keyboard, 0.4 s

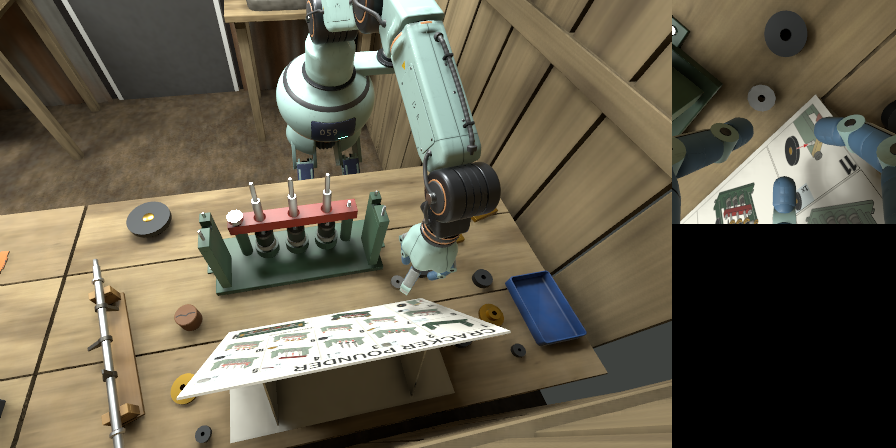R 182 578 283, 0 100 0, 41 0 -91, 50, tips 0 -33 147, 29 16 147, -28 17 147. Base. Camera 685, 3 82 57, 100 -4 0

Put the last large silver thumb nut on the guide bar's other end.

> a11 f57 w20 e3 x1
